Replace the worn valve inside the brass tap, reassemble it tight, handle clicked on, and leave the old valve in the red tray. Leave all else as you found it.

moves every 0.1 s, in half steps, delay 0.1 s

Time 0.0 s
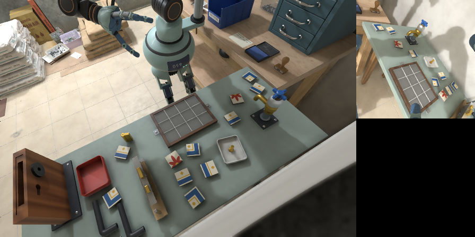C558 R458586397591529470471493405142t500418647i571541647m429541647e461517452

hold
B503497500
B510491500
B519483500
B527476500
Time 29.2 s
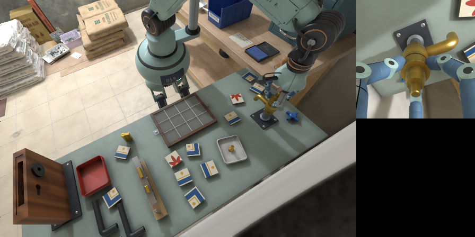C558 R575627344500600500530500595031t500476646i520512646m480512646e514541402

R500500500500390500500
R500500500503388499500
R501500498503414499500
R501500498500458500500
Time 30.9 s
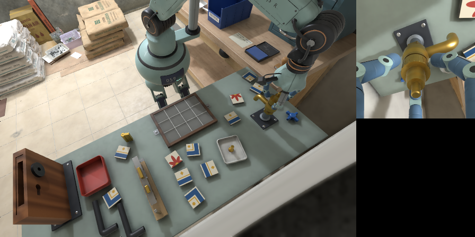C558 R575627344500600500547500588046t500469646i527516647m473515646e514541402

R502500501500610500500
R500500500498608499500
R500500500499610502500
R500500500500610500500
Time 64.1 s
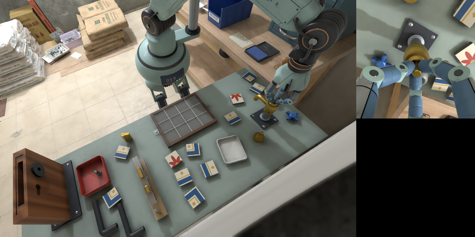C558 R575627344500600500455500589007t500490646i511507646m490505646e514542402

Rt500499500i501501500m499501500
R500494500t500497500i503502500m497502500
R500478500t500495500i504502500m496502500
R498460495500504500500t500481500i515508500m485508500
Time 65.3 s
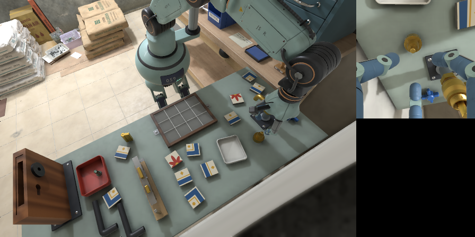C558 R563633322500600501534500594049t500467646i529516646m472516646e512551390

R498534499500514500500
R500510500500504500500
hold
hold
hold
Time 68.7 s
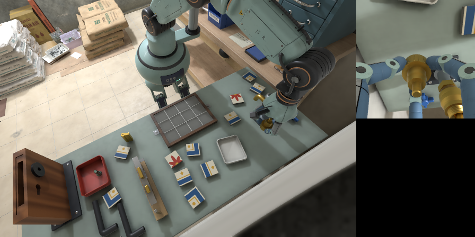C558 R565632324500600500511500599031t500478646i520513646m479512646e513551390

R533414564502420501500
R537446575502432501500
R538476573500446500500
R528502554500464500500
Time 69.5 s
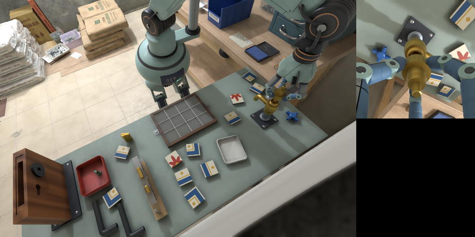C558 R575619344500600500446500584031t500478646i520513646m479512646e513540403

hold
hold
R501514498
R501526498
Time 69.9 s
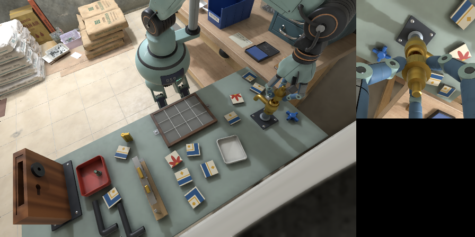C558 R575619344500600500446500584031t500478646i520513646m479512646e513540403

R501526498t500517492i479485487m523488488
R500522500
R500520500
R500516500
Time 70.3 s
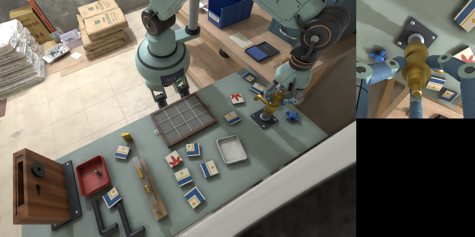C558 R575625344500600500446500584031t500478646i521512646m480512646e514541402

R500510500
hold
Rt500518491i477488487m520488489
hold
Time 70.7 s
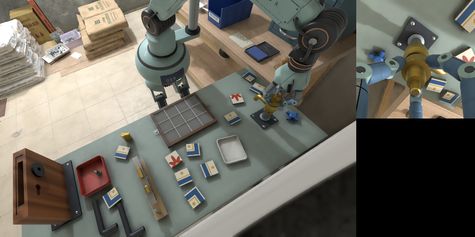C558 R575626344500600500446500584031t500477646i522511646m480512645e514541402

R500504500498500499500
R499500504493500497500
R500496506489500496500
R499496502498500495500
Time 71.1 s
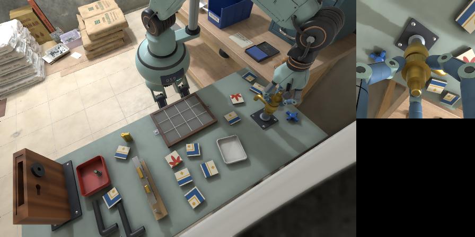C558 R575626344502600497446503584031t500477646i521512646m480512645e513540403

R499498497510500495500
R501502496513500505500
R505502498506500513500
R507500503495500513500
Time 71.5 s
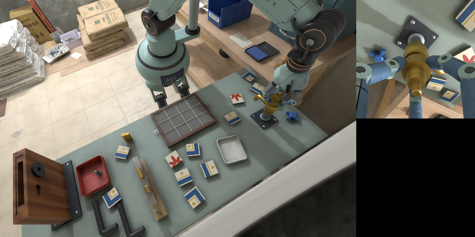C558 R575626344501600502446499584031t500478646i521512646m479512645e513541402

R502500505487500506500
R498498506487500495500
R497500503494500489500
R498502499503500493500
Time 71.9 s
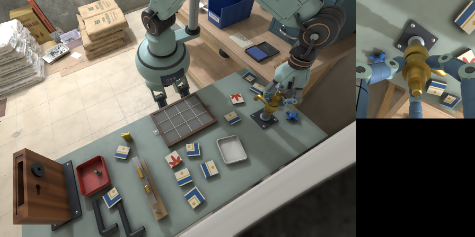C558 R575626344499600495446504584031t500478646i521512646m480512645e514540403

R501504498511498500500
R501504498509500504500
hold
hold
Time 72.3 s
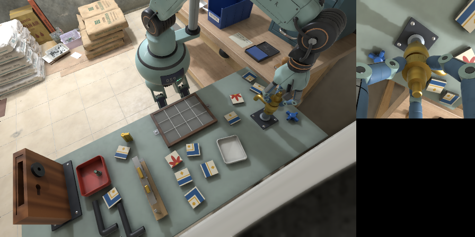C558 R575627344500600500446500584031t500478645i521512646m479512645e514541402

R500502500500546500500
R500502500500592500500
R500502500500610500500
R500502500500612500500
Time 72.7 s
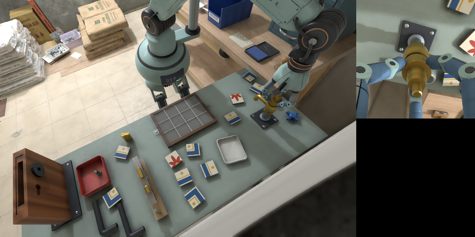C558 R575627344500600500486500599031t500478645i521512646m480512645e514541402

R499502502500612500500
R501502503500610500500
R502502501500610500500
R502502501500610500500
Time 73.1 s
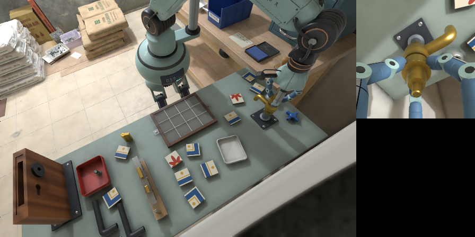C558 R575627344500600500564500577031t500478645i521512646m480512645e514541402

R502502501500612500500
R502502501498612499500
R502502501498610499500
R502502501500612500500
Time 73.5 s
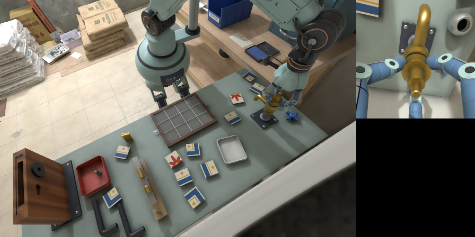C558 R575627344500600500600500504031t500478645i521512645m479512645e514541402

R503502499500610500500
R503502499498612499500
R503502499498610499500
R503502499498612499500
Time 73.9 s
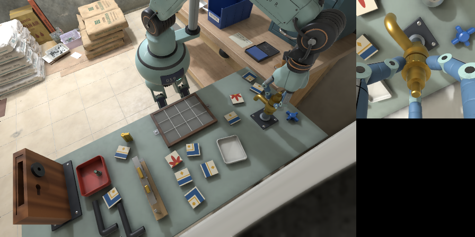C558 R575627344500600500570500429031t500478645i521512645m479511645e514541402

R503502499498612499500
R501502498498610499500
R501502498500610500500t500517493i478486488m522488488
R501502498500610500500
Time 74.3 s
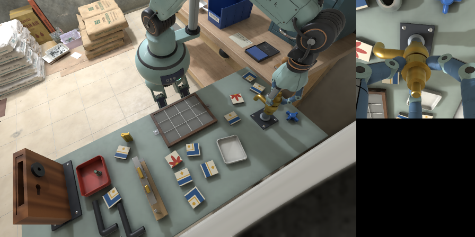C558 R575627344500600500485500401031t500478645i521512645m479511645e514541402

R501502498499610502500
R501502498497612501500
R501502498497612501500
R501502498500610500500
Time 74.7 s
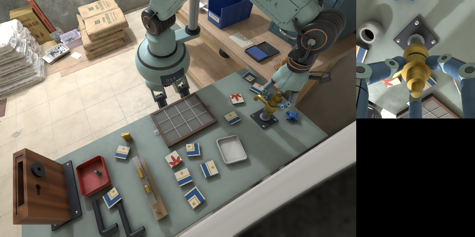C558 R575627344500600500423500437031t500477646i521512645m479511645e514541402

R499502497500610500500
R499502497499610502500
R499502497499612502500
R498502499499604502500
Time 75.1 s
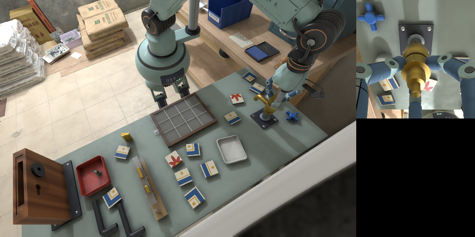C558 R575627344501600500401501514031t500477646i521512645m479511645e514541402

R498502499499564502500
R498502499499524502500
hold
hold
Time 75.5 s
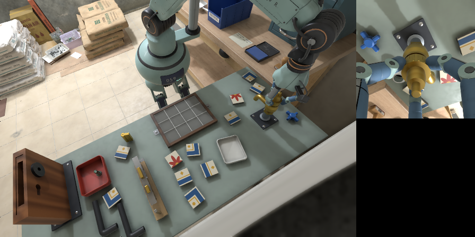C558 R575627344500600499414500551031t500477646i521512645m479511645e514541402

R498502499502498501500t500513495i483489492m517491492
R498502499502496501500t500505499i494496498m506497498
R498502499500492500500t500499500i501500500m499500500
R498502499500482500500t500497500i503501500m498502500
R500502500502446501500t500496500i504502500m497503500
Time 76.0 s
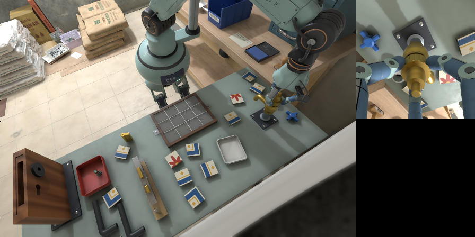C558 R575627344500600500412501548034t500475646i522513646m477511646e514541402

R501502498502410501500
R500500500500394500500
R500500500500390500500t500498500i501501500m499501500
R500500500500388500500t500497500i501501500m499501500
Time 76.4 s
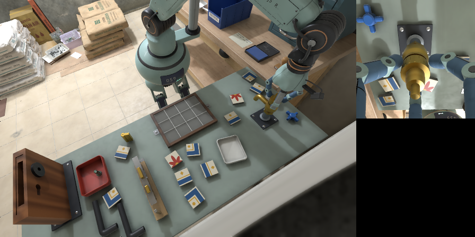C558 R575627344500600500400500495041t500472646i525514646m475514646e514541402

R500500500500390500500i501501500m499501500
R500500500502392501500
R500498500502390501500i501501500m499501500
R500500500501390498500
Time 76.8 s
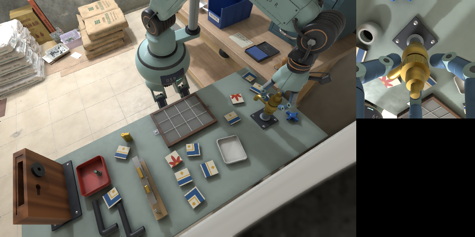C558 R575627344500600500436500423044t500470646i526515646m474515646e514541402

R500500500501390498500
R500500500502390501500
R500500500502390501500
R500500500500390500500
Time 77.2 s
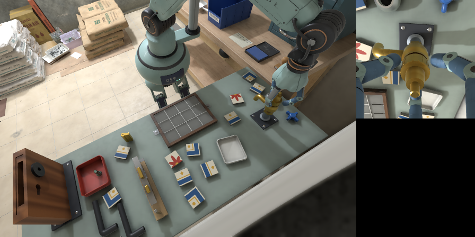C558 R575627344500600500513500401045t500469646i526516646m473516646e514541402

R500500500500390500500
R500500500500390500500
R500500500502390501500
R500500500502392501500
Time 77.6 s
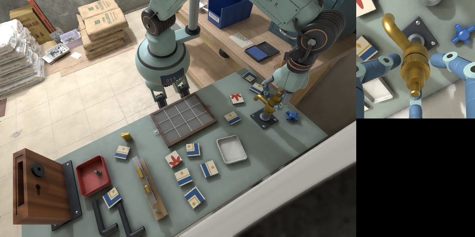C558 R575627344500600500582500443046t500469646i526516646m473516646e514541402

R500500500501390498500
R500500500501390498500
R500500500500388500500
R500500500500390500500
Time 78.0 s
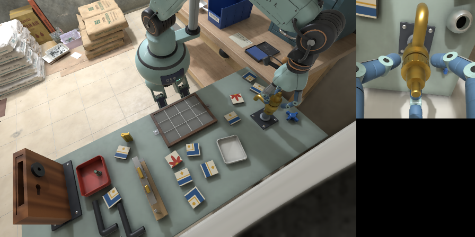C558 R575627344500600500598500521046t500469646i526516646m473516646e514541402

R500500500500396500500
R500500500500436500500
R500500500500478500500
R500500500500496500500
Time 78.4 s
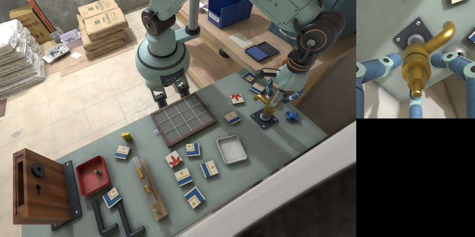C558 R575627344500600500562500578046t500469646i526516646m473516646e514541402

hold
hold
Rt500505500i496497500m504497500
Rt500501500i499499500m501499500
Rt500507498i491494497m509494497
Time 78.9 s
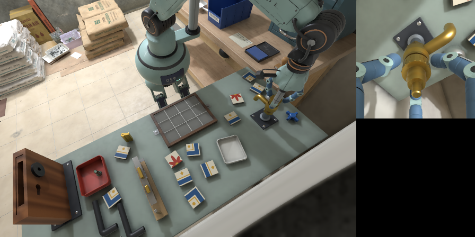C558 R575627344500600500561500579044t500470646i526515646m474515646e514541402

Rt500504500i497498500m504498500
Ri498499501
Rt500500501i498499500m502499500
Rt500507497i488493495m511494495
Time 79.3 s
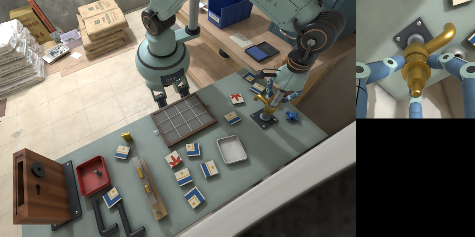C558 R575627344500600500561500579035t500475647i523513646m478513646e514541402

Rt500515493i480488489m520489489
R500500500500508500500t500517491i477487487m522487487
R500500500500542500500t500516492i478488488m521488488
R500500500500580500500t500515493
R500500500500600500500
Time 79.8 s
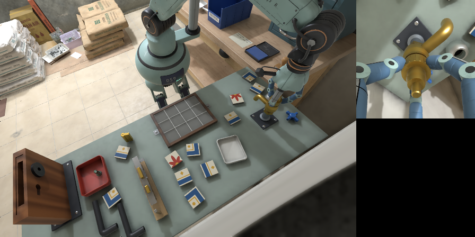C558 R575627344500600500582500557031t500477645i521512645m480512645e514541402

R500500500500602500500i478489488
R500500500500602500500
R500500500500602500500
R500500500499602502500
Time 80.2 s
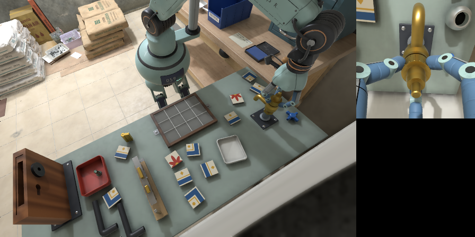C558 R575627344500600500600500493031t500477645i521512645m480512645e514541402

R500500500499602502500
R501500498498602499500
R501500498498602499500
R500500500500602500500
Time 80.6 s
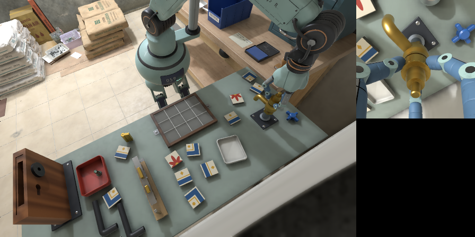C558 R575627344500600500567500426031t500477645i521512645m480512645e514541402

R500500500500604500500
R501500498500604500500
R501500498498602499500
R501500498497604501500
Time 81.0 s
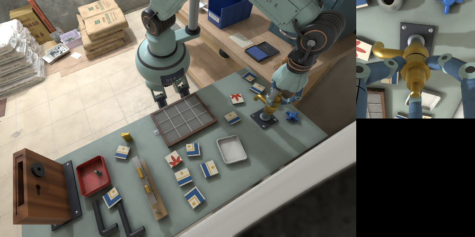C558 R575628344500600500487500401031t500476645i521512645m479511645e514541402

R500500500499602502500
R500500500500602500500
R500500500498602499500
R500500500498602499500
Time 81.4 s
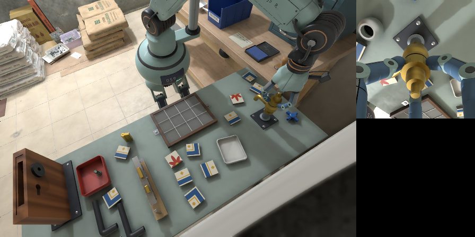C558 R575628344500600500428500430031t500476645i521512645m479512645e514542402

R501500498500602500500
R501500498499602502500
R500500500499602502500
R500500500500602500500
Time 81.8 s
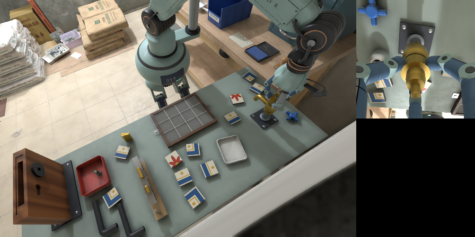C558 R575628344500600500400500500031t500477645i520512645m479512645e514542402

R500500500500594500500
R500500500499562502500
hold
hold
